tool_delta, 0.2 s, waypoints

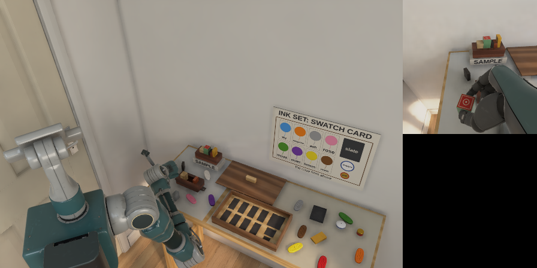R -237 1068 1117, -38 79 48, 79 0 62, 13, tips 15 26 124, 15 64 125, 7 44 63, -10 42 57, -21 41 52. Base. Camera 1177, -4 61 79, 100 6 0

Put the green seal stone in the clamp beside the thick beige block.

R504530473510500495487t501513497i502488497m500501499r500500500l500501499 B500500500
